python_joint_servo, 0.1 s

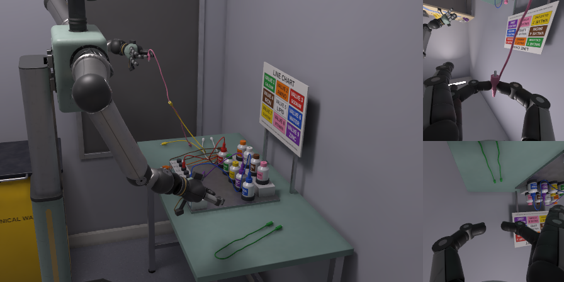R joints 40 102 -106 112 35 5 -16, 422 -504 228, 86 20 -47, -23 97 -1, 24, tips 0 -22 129, 23 99 132, 0 20 131, -23 102 129. L joints 35 119 -81 123 44 54 -2, 380 357 506, 50 -87 -4, 87 50 0, 6, tips 0 14 128, 23 -77 146, 0 -10 131, -23 -77 146. Torso joints 929. Base. Camera -59 -1771 993, 31 87 -39, 95 -32 3
right.servo_j([0.692, 1.782, -1.845, 1.961, 0.617, 0.086, -0.277])
right.gripper.move(0.024)
right.move_thumb(0.000, -0.022, 0.129)
right.move_index(0.023, 0.099, 0.132)
right.move_middle(0.000, 0.020, 0.131)
right.move_ring(-0.023, 0.102, 0.129)
left.servo_j([0.607, 2.084, -1.408, 2.141, 0.768, 0.947, -0.037])
left.gripper.move(0.006)
left.move_thumb(0.000, 0.014, 0.128)
left.move_index(0.023, -0.077, 0.146)
left.move_middle(0.000, -0.010, 0.131)
left.move_ring(-0.023, -0.077, 0.146)
torso.move(0.929)
base.move(0.000, 0.000, 0.000)

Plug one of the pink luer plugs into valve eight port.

right.move_thumb(0.000, -0.021, 0.129)
right.move_index(0.023, 0.103, 0.128)
right.move_ring(-0.023, 0.102, 0.130)
left.servo_j([0.629, 2.086, -1.304, 2.169, 0.717, 0.925, 0.027])
left.gripper.move(0.000)
left.move_thumb(0.000, -0.002, 0.117)
left.move_middle(0.000, 0.015, 0.112)
left.move_ring(-0.023, -0.077, 0.145)
